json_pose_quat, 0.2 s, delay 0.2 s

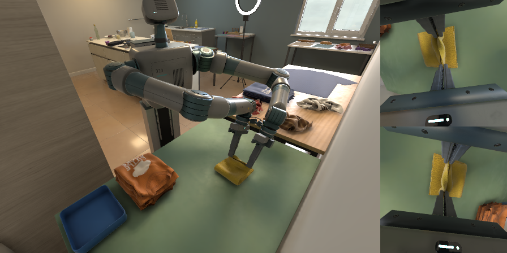R 462 155 56, 16 -41 -90, 20 -88 44, 4. L 566 179 55, 3 -44 -90, -20 88 -44, 4. Base. Camera 936 -346 699, -72 40 -57, 51 86 -4
{"right": {"position": [0.462, 0.155, 0.056], "rotation": [0.220, 0.967, 0.118, 0.058], "gripper": 0.004}, "left": {"position": [0.566, 0.179, 0.055], "rotation": [0.007, 0.100, -0.969, 0.227], "gripper": 0.004}, "base": [0.000, 0.000, 0.000]}

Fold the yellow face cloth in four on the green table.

{"right": {"position": [0.460, 0.158, 0.055], "rotation": [0.220, 0.967, 0.114, 0.057], "gripper": 0.000}, "left": {"position": [0.566, 0.181, 0.054], "rotation": [0.006, 0.101, -0.968, 0.228], "gripper": 0.000}}
